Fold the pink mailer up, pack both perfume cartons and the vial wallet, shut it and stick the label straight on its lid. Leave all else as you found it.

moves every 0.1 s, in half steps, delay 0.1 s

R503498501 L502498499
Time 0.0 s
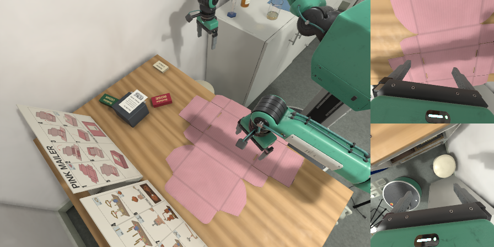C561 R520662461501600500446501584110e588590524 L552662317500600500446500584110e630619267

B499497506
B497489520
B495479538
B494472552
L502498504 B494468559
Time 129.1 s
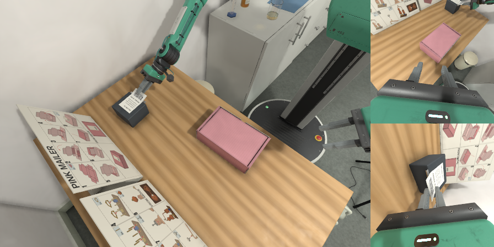C561 R440669388433556452463418456015e525597484 L599635311429570510514500599050e709554263

R503496501
R503496501498500501485
hold
R503498501500500500500
hold
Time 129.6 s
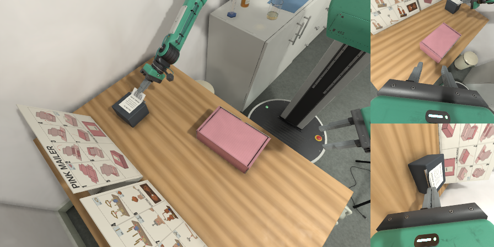C561 R440669388433556452463418456000e525597484 L599635311429570510514500599050e709554263

hold
hold
hold
hold
hold
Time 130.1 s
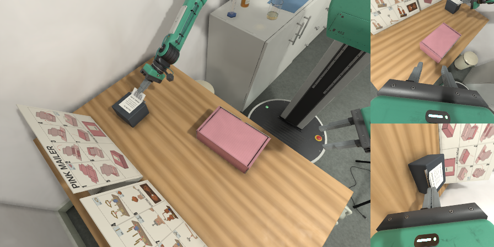C561 R440669388433556452463418456000e525597484 L599635311429570510514500599050e709554263

hold
R505478502
R507456505
R514432513498500501500
R520418517496500505500
R532418510496500505500
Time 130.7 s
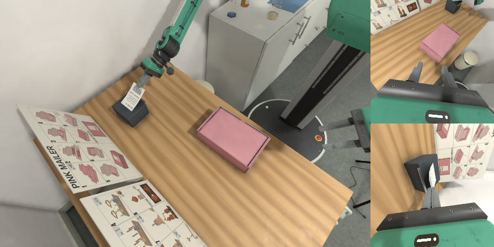C561 R442657390432554451464417457000e526591490 L599635311429570510514500599050e709554263

R545428500495500503500
R564450481496500502500
R583470464
R599486452
R608496443
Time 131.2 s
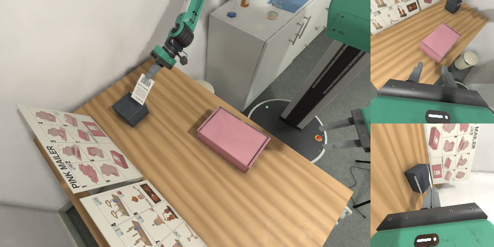C561 R460646384431552450465416459000e529587495 L599635311429570510514500599050e709554263

R612500438e487520471
R613502440e485526463
R613500440e484532456
R613500440e483538450
R613500440e483540439
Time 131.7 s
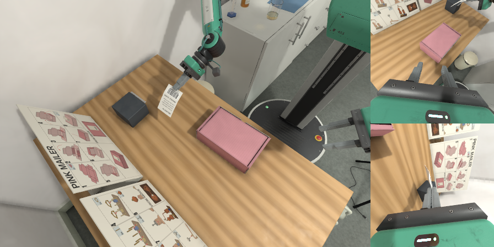C561 R490646368431552450465415459000e525595486 L599635311429570510514500599050e709554263

R611502441
R611500441
R610502442
R610500442
R611500441e501556396
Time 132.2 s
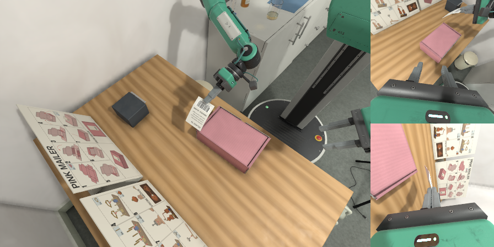C561 R520647352431552450466415459000e522609465 L599635311429570510514500599050e709554263

R611500441e508554388
R604500445e516552391
R566500466e514532430
R522500491e505510475
R502498504498502501500e500500496
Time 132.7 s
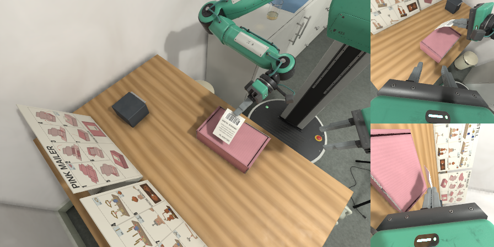C561 R540647340431552450466415459000e525619444 L599635310429570510514500599050e709554263

hold
hold
R500500500
hold
hold
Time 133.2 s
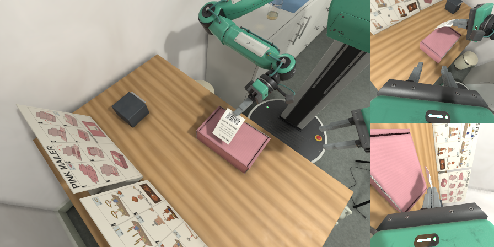C561 R540647340430552450466415460000e525619444 L599635311429570510514500599050e709554263

hold
hold
hold
R499500503
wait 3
R503518501
R503538501
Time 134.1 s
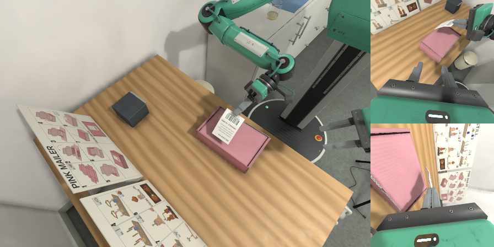C561 R540647341430552450466415460000e525619445 L599635311429570510514500599050e709554263

R505542504
R506534508
R509526509
R510526511
R511526512
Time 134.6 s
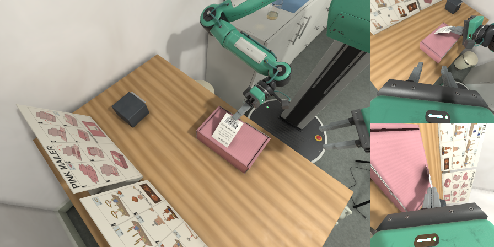C561 R541657342430552450466415460000e527624447 L599635311429570510514500599050e709554263

R512526514
R512528514
R511528512
R511528512
R510526511
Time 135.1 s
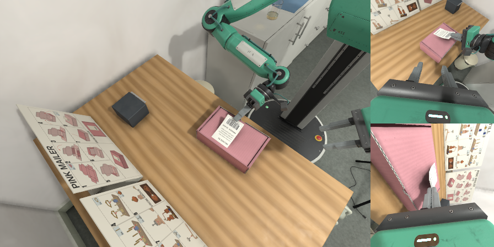C561 R544665345430552450466415460000e529627449 L599635311429570510514500599050e709554263

R506514508
R505504504500500500514
hold
hold
hold
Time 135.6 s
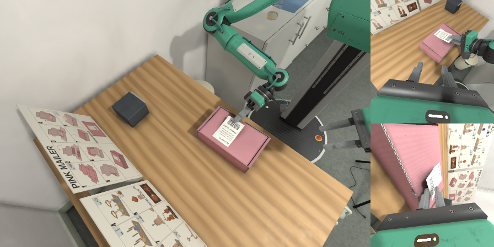C561 R545668346430552450466415460014e530628450 L599635311429570510514500599050e709554263

hold
hold
R514484518e495492503
R525468532502500499512
R523456528506498495500
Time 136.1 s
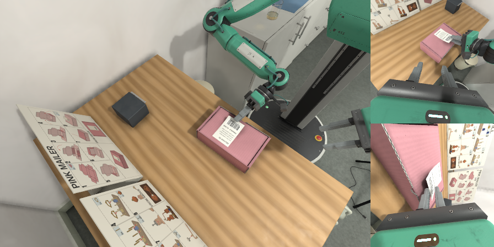C561 R547666348430552450466415460016e529627450 L599635311429570510514500599050e709554263

R513456516512498487500
R497476499522498473500
R487500484531496460500
R482510478536494452500
R483514480540492450503
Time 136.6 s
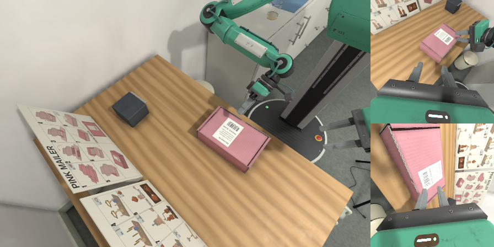C561 R547661349447575461449435444026e525620448 L599635311429570510514500599050e709554263

R486514480542492450500
R486512480541494448500
R486510480541494448500
R486506482538494451500
R493502490525496469500
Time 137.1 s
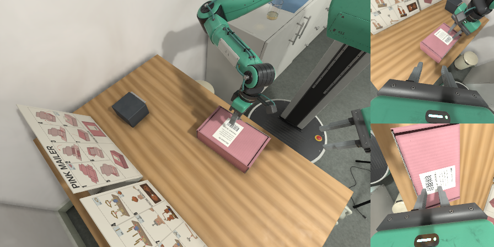C561 R542664343491599493435489425029e523615436 L599635311429570510514500599050e709554263

R500500500508498489500
hold
hold
hold
hold
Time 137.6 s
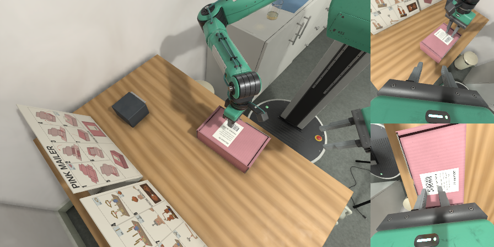C561 R541664342500600500435500424029e524615434 L599635311429570510514500599050e709554263

hold
R502498499
hold
hold
hold
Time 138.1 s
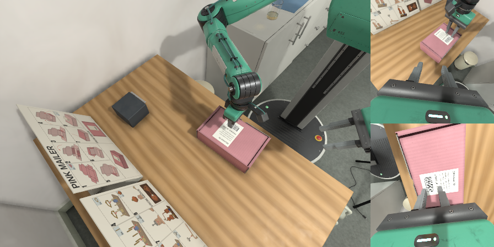C561 R541665342500600500435500424029e524615434 L599635311429570510514500599050e709554263

R502526504e502504499
R503552505
R503552505
R501536502
R501518502
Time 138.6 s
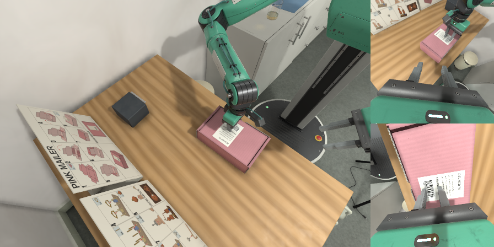C561 R541674342500600500435500424028e525617435 L599635311429570510514500599050e709554263

R501508502
R500492500
R496476497
R486472485
R477480473
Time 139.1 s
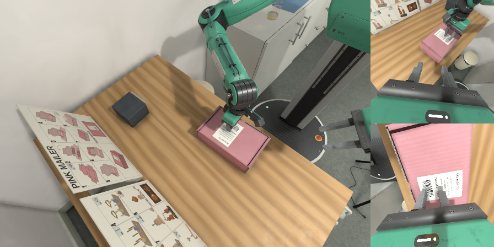C561 R540671341500600500435500424029e524616433 L599635311429570510514500599050e709554263

R476496470
R479508472
R487522484
R496526497
R502518504
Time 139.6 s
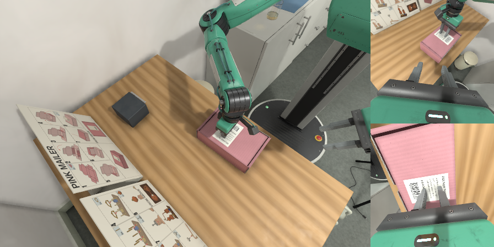C561 R535673335500600500435500424029e525617429 L599635311429570510514500599050e709554263

R502510504
hold
hold
R501470506
R499434512502500499509
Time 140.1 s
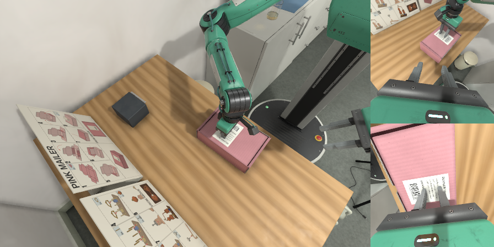C561 R535672335500600500435499424029e525616429 L599635311429570510514500599050e709554263

R496414527
R492424547500500500514
R484434566
R481444577502500499514
R478448581e484466571
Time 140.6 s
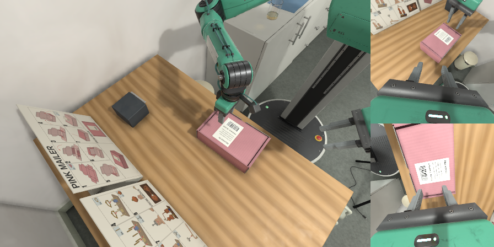C561 R532653348499600500435499424066e520608441 L599635311429570510514500599050e709554263

R478448581500500500514e487464576
R479448582e493466578
R483452576e496466572
R491470547e499480541
R497490517
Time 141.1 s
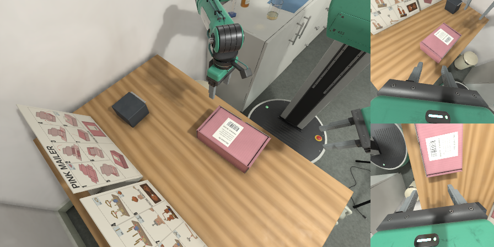C561 R526641367499600499435499424080e518599460 L599635311429570510514500599050e709554263

hold
hold
hold
hold
R504496503
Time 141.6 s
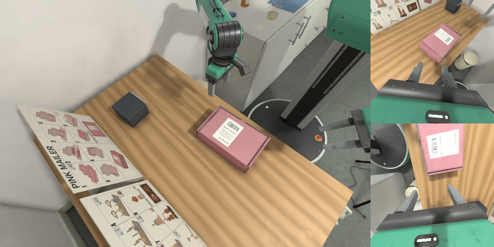C561 R526641367500600500435500424080e519599460 L599635311429570510514500599050e709554263

hold
hold
R503498501
hold
hold
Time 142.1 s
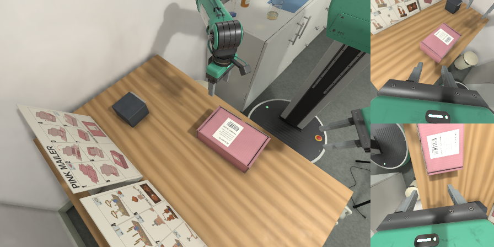C561 R526641368500600500435500424080e518599460 L599635311429570510514500599050e709554263

hold
hold
hold
hold
hold
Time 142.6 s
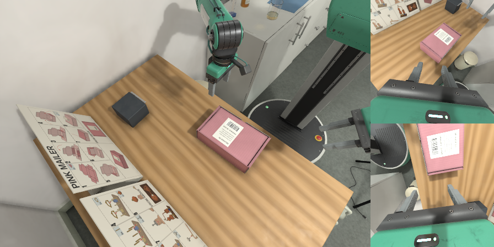C561 R527641368500600500435500424080e518599460 L599635311429570510514500599050e709554263

done
